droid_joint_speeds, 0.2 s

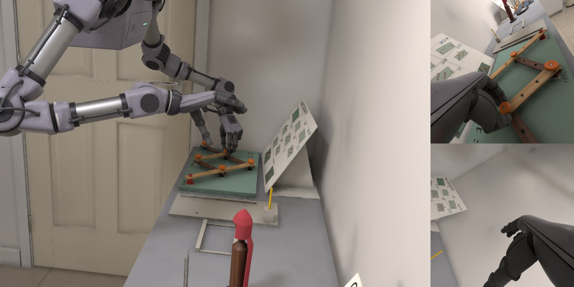R joints -35 30 140 -161 20 168, 351 -149 346, 70 8 -71, 60 48 64, 96, tips 15 -12 123, 26 105 124, 5 106 125, -16 106 122, -40 102 103. L joints -11 46 76 87 -60 -83, 318 500 62, -2 1 -100, -56 83 2, 25, tips 15 -28 124, 22 -68 125, 5 -67 125, -12 -43 56, -28 -40 51. Torso joints 579. Base. Camera 444 -1348 690, -9 95 -31, 99 11 6

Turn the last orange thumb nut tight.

[0.00, 0.00, 0.00, 0.00, 0.00, 0.00, 0.00, 0.000, 0.000, 0.000, 0.000, 0.000, 0.000, 0.000, 0.000, 0.000, 0.000, 0.000, 0.000, 0.000, 0.000, 0.000, -0.71, 0.03, 0.71, -0.72, 1.45, 2.20, 0.73, 0.000, 0.009, 0.000, 0.000, 0.000, 0.000, 0.000, 0.000, 0.000, 0.000, 0.000, 0.010, 0.000, 0.000, 0.010, 0.000, 0.000, 0.000, 0.00]
